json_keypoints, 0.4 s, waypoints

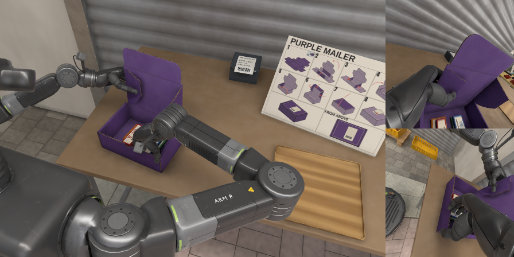R 384 -85 876, -1 -5 -100, 34 94 -6, 52, tips 15 13 124, 21 80 125, 4 80 125, -13 80 122, -28 83 110. L 577 49 947, -7 -91 -42, -100 8 0, 11, tips 15 -35 124, 21 -61 125, 4 -61 125, -12 -58 122, -28 -60 109. Base. Camera -135 -420 1651, 64 23 -74, 35 -94 1
{"right": {"points": [386.2, -78.2, 995.7, 372.3, -118.3, 877.8, 396.6, -51.0, 873.9], "thumb": [15.3, 13.4, 124.5], "index": [21.1, 80.2, 125.2], "middle": [4.2, 79.9, 124.7], "ring": [-12.7, 80.5, 121.6], "little": [-28.0, 82.7, 109.6]}, "left": {"points": [584.8, 157.4, 997.1, 561.1, 49.9, 946.9, 592.2, 47.5, 946.9], "thumb": [15.2, -34.6, 123.9], "index": [20.7, -61.0, 125.1], "middle": [4.1, -60.6, 125.0], "ring": [-12.5, -58.5, 121.9], "little": [-27.6, -59.7, 108.8]}, "base": [0.0, 0.0, 0.000]}

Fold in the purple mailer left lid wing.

{"right": {"points": [386.1, -78.3, 995.4, 372.2, -118.2, 877.5, 396.5, -51.0, 873.6], "thumb": [15.4, 13.5, 124.5], "index": [21.0, 80.5, 125.2], "middle": [4.3, 79.6, 125.7], "ring": [-12.7, 80.6, 121.6], "little": [-28.0, 82.8, 109.6]}, "left": {"points": [582.5, 156.5, 996.1, 564.3, 48.6, 945.9, 584.2, 47.1, 945.9], "thumb": [17.0, -53.3, 117.5], "index": [20.0, -51.4, 122.1], "middle": [4.0, -56.1, 123.5], "ring": [-11.7, -54.3, 120.7], "little": [-27.6, -58.7, 108.8]}}
